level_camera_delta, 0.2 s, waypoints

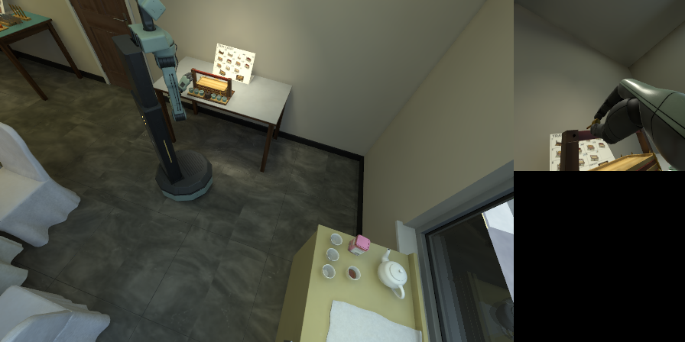R -493 1109 1859, 36 2 93, 51 -84 -18, 1, tips 19 41 149, 21 69 151, 8 54 76, -13 52 68. Base. Camera 1303, 8 80 59, 99 -10 0

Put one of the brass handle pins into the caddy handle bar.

R487512512501492495499t503514496i502486495m500500500r500499500
